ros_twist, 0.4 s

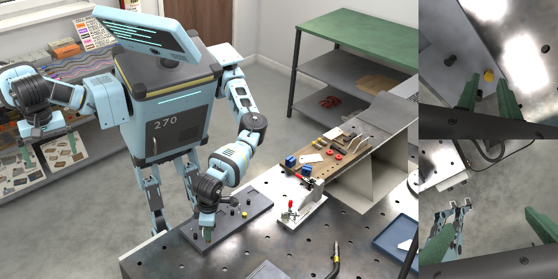R 337 -482 426, 0 0 -100, 0 -100 0, 110. L 515 -91 63, -1 -1 -100, 83 -56 0, 28. Base. Camera 1329 -505 1125, -71 37 -59, 48 88 -2

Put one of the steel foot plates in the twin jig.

right_twist: {linear: {x: 0.000, y: 0.000, z: 0.000}, angular: {x: 0.00, y: 0.00, z: 0.00}}
right_gripper: {position: 0.110}
left_twist: {linear: {x: -0.049, y: 0.155, z: 0.088}, angular: {x: 0.02, y: 0.00, z: 0.16}}
left_gripper: {position: 0.064}
cmd_vel: {linear: {x: 0.000, y: 0.000}, angular: {z: 0.000}}
